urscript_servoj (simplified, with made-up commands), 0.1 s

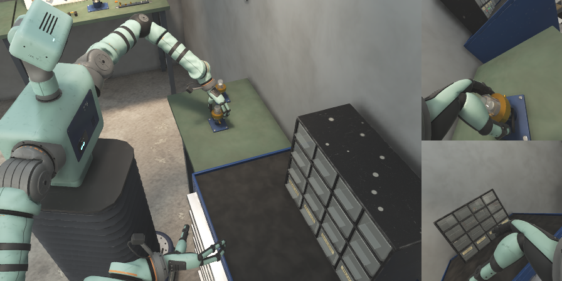R joints 0 65 5 118 -99 24 -123, 475 -297 304, 36 91 -20, 93 -37 3, 81, tips 13 -10 103, 18 89 104, 3 90 105. L joints 41 90 -69 98 110 -24 -15, 438 419 67, -1 -1 -100, -88 47 1, 59, tips 12 -4 104, 20 -75 105, 5 -75 105. Torso joints 304. Base. Camera 564 -721 1069, -10 69 -71, 99 10 -4
right: servoj([0.0032, 1.1359, 0.0811, 2.0601, -1.7264, 0.4261, -2.1520])
right: rq_move(0)
right: set_thumb([0.013, -0.010, 0.103])
right: set_index([0.018, 0.089, 0.104])
right: set_middle([0.003, 0.090, 0.105])
left: servoj([0.7146, 1.5665, -1.2056, 1.7174, 1.9194, -0.4150, -0.2699])
left: rq_move(68)
left: set_thumb([0.012, -0.004, 0.104])
left: set_index([0.020, -0.075, 0.105])
left: set_middle([0.005, -0.075, 0.105])
set_torso([0.304])
set_base([0.000, 0.000, 0.0000])

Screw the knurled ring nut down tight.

right: servoj([0.0025, 1.1364, 0.0819, 2.0613, -1.7280, 0.4260, -2.1499])
left: servoj([0.7638, 1.5935, -1.2856, 1.8090, 1.3414, -0.3626, 0.4632])
left: rq_move(70)
left: set_thumb([0.013, -0.003, 0.104])
left: set_index([0.021, -0.076, 0.105])
left: set_middle([0.005, -0.076, 0.105])
set_base([0.000, 0.000, 0.0004])
